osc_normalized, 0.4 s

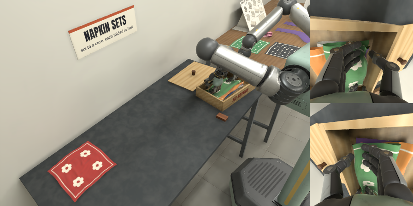R 538 -85 46, 35 0 -94, -94 0 -35, 19, tips 0 -28 145, 23 9 147, 0 9 147, -23 9 146. L 538 109 45, 34 -1 -94, 94 0 34, 19, tips 0 28 145, 23 -9 147, 0 -9 146, -23 -9 147. Base. Camera -193 1054 934, 63 -43 -64, -62 -78 -9

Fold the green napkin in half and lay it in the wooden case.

[-0.012, -0.002, 0.113, 0.006, 0.114, 0.000, 0.69, 0.000, 0.000, 0.000, 0.000, 0.000, 0.000, 0.000, 0.000, 0.000, 0.000, 0.000, 0.000, -0.013, 0.000, 0.114, 0.000, 0.114, -0.001, 0.69, 0.000, 0.000, 0.000, 0.000, 0.000, 0.000, 0.000, 0.000, 0.000, 0.000, 0.000, 0.000, 0.000, 0.000, 0.000]
